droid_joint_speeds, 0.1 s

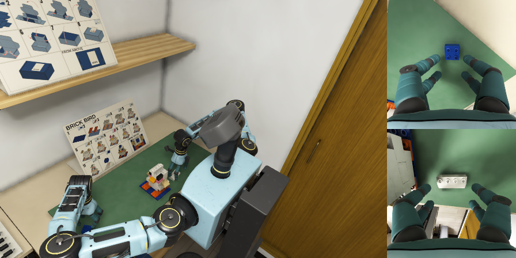R joints 103 56 -117 131 -96 73 -25, 352 -179 59, 0 0 -100, 16 -99 0, 72, tips 19 -45 131, 19 44 131, -19 44 131, -19 -44 131. L joints 99 68 -112 113 88 -76 -101, 430 292 59, 0 0 -100, 82 57 0, 41, tips 18 29 132, 19 -28 131, -19 -28 131, -19 28 131. Torso joints 657. Base. Camera -180 582 1027, 43 -68 -59, -78 -61 14

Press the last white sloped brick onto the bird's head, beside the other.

[0.00, 0.00, 0.00, 0.00, 0.00, 0.00, 0.00, 0.35, 0.000, 0.000, 0.000, 0.000, 0.000, 0.000, 0.000, 0.000, 0.000, 0.000, 0.000, 0.000, 0.00, 0.00, 0.00, 0.00, 0.00, 0.00, 0.00, 0.63, 0.000, 0.000, 0.000, 0.000, 0.000, 0.000, 0.000, 0.000, 0.000, 0.000, 0.000, 0.000, 0.000, 0.000, 0.000, 0.00]
